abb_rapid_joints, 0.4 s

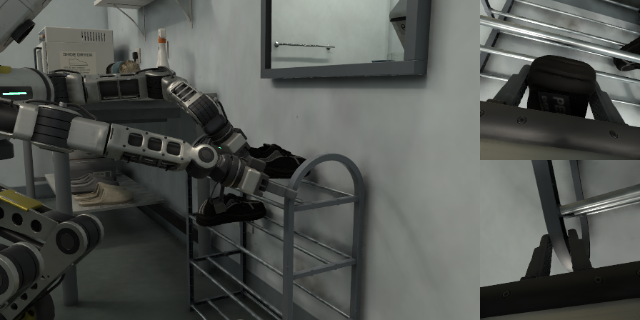R joints 78 -14 -106 19 -115 8 -145, 741 94 544, 82 44 -37, -47 88 -1, 24. L joints 96 31 -108 81 59 -81 101, 608 256 556, 44 44 -78, -71 71 0, 75. Torso joints 8. Camera 908 -877 778, -27 95 -16, 96 28 0
T_ROB_R: MoveAbsJ [77.8,-13.9,-105.8,18.5,-115.0,8.0,-145.4], vmax, fine, tool0;
T_ROB_R: g_MoveTo 23.8;
T_ROB_L: MoveAbsJ [96.0,31.1,-107.5,80.7,58.8,-81.4,100.8], vmax, fine, tool0;
T_ROB_L: g_MoveTo 75.3;
Set_torso [7.7];

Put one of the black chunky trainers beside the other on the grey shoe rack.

T_ROB_R: MoveAbsJ [77.7,-14.1,-105.7,18.2,-115.1,8.2,-145.0], vmax, fine, tool0;
T_ROB_R: g_MoveTo 0.0;
T_ROB_L: MoveAbsJ [96.6,31.1,-107.5,81.1,58.5,-82.2,100.8], vmax, fine, tool0;
T_ROB_L: g_MoveTo 65.3;
